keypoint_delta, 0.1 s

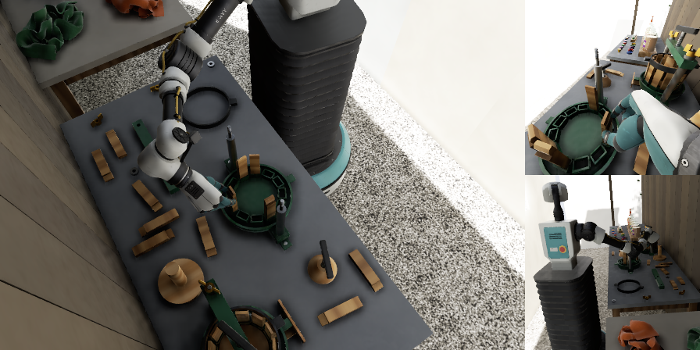R -100 974 476, 49 83 28, 53 -3 -85, 13, tips 15 27 124, 15 64 125, 7 45 62, -10 43 56, -22 41 51. Base. Camera 1104, -1 87 48, 100 1 0

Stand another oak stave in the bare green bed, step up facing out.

R500500500502500496497500504t499499500i500501500r500499501l500500500 B500500500
